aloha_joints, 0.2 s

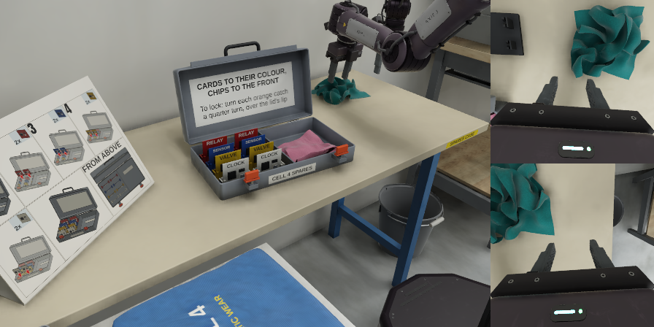R joints 82 9 -113 52 -64 6 136, 600 -100 96, 5 0 -100, 0 -100 0, 60. L joints 34 1 -12 63 -59 -83 70, 603 111 104, 17 0 -99, 1 -100 0, 50. Torso joints 883. Base. Camera -432 1086 638, 73 -43 -53, -51 -86 0
[0.591, 0.023, -0.211, 1.107, -1.030, -1.452, 1.217, 0.45, 1.430, 0.163, -1.969, 0.899, -1.108, 0.102, 2.371, 0.55, 0.883, 0.000, 0.000, 0.000]

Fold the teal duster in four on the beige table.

[0.615, 0.027, -0.250, 1.043, -0.988, -1.417, 1.202, 0.43, 1.429, 0.162, -1.970, 0.898, -1.108, 0.102, 2.370, 0.55, 0.883, 0.000, 0.000, 0.000]
